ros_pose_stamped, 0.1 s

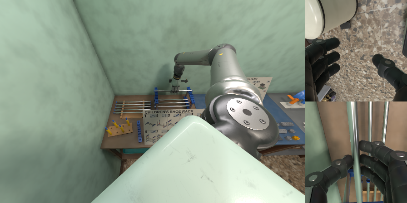R 473 -627 949, 1 1 -100, -77 63 0, 5, tips 0 -12 144, 23 12 146, 0 11 146, -23 11 146. L -193 316 524, -32 25 -91, 50 -77 -39, 50, tips 0 34 145, 23 -33 147, 0 -33 147, -23 -33 147. Base. Head -41 52. Camera 109 -52 1615, 47 -41 -78, -66 -75 0
right_pose: {position: {x: 0.4727, y: -0.6269, z: 0.9495}, orientation: {x: -0.427, y: 0.904, z: 0.003, w: 0.006}}
right_gripper: {position: 0.0054}
right_thumb: {thumb_x: 0.0000, thumb_y: -0.0119, thumb_z: 0.1437}
right_index: {index_x: 0.0230, index_y: 0.0117, index_z: 0.1457}
right_middle: {middle_x: 0.0000, middle_y: 0.0112, middle_z: 0.1462}
right_ring: {ring_x: -0.0230, ring_y: 0.0109, ring_z: 0.1465}
left_pose: {position: {x: -0.1928, y: 0.3158, z: 0.5242}, orientation: {x: -0.934, y: -0.290, z: 0.120, w: 0.173}}
left_gripper: {position: 0.0498}
left_thumb: {thumb_x: 0.0000, thumb_y: 0.0345, thumb_z: 0.1448}
left_index: {index_x: 0.0230, index_y: -0.0331, index_z: 0.1466}
left_middle: {middle_x: 0.0000, middle_y: -0.0331, middle_z: 0.1466}
left_ring: {ring_x: -0.0230, ring_y: -0.0331, ring_z: 0.1466}
base: {forward: 0.0000, left: 0.0000, turn_left: 0.000}
head: {pan: -0.722, tilt: 0.901}

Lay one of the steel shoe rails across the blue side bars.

right_pose: {position: {x: 0.4725, y: -0.6272, z: 0.9492}, orientation: {x: -0.427, y: 0.904, z: 0.003, w: 0.006}}
right_gripper: {position: 0.0000}
right_thumb: {thumb_x: 0.0000, thumb_y: -0.0094, thumb_z: 0.1427}
right_index: {index_x: 0.0230, index_y: 0.0106, index_z: 0.1452}
right_middle: {middle_x: 0.0000, middle_y: 0.0097, middle_z: 0.1457}
right_ring: {ring_x: -0.0230, ring_y: 0.0094, ring_z: 0.1460}
left_pose: {position: {x: -0.1929, y: 0.3155, z: 0.5243}, orientation: {x: -0.934, y: -0.290, z: 0.120, w: 0.173}}
left_gripper: {position: 0.0500}
left_thumb: {thumb_x: 0.0000, thumb_y: 0.0348, thumb_z: 0.1449}
left_index: {index_x: 0.0230, index_y: -0.0333, index_z: 0.1467}
left_middle: {middle_x: 0.0000, middle_y: -0.0333, middle_z: 0.1467}
left_ring: {ring_x: -0.0230, ring_y: -0.0333, ring_z: 0.1467}
base: {forward: -0.0001, left: -0.0001, turn_left: 0.000}
head: {pan: -0.721, tilt: 0.900}
